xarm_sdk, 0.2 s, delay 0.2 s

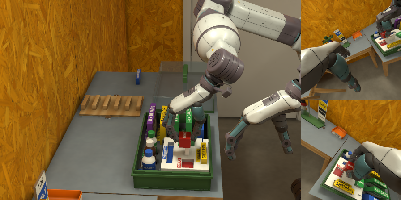R 699 234 165, 0 -1 -100, 99 -11 0, 31, tips 22 33 153, 30 84 154, 6 84 154. L 543 501 273, 0 0 -100, -100 0 0, 119, tips 21 14 152, 30 -130 154, 6 -130 154. Base. Camera 848 1505 913, -3 -90 -44, -100 5 -2
right.set_servo_cartesian([698.8, 234.0, 165.4, -179.8, 0.4, 83.4])
right.set_gripper_position(222)
right.move_thumb(21.7, 32.7, 152.8)
right.move_index(30.3, 84.2, 154.2)
right.move_middle(5.7, 84.1, 154.2)
left.set_servo_cartesian([543.2, 500.6, 272.5, 179.9, 0.0, -90.0])
left.set_gripper_position(850)
left.move_thumb(21.5, 13.7, 151.9)
left.move_index(29.9, -129.6, 153.6)
left.move_middle(5.8, -130.1, 154.5)
base.move(0.0, 0.0, 0.0)

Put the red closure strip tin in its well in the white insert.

right.set_servo_cartesian([691.5, 256.9, 125.0, -179.7, -0.1, 83.9])
right.set_gripper_position(117)
right.move_thumb(22.5, 45.7, 149.9)
right.move_index(30.1, 75.8, 152.3)
right.move_middle(5.8, 78.6, 152.4)
left.set_servo_cartesian([543.5, 499.8, 272.9, 180.0, 0.0, -90.1])
base.move(0.0, -0.1, 0.0)
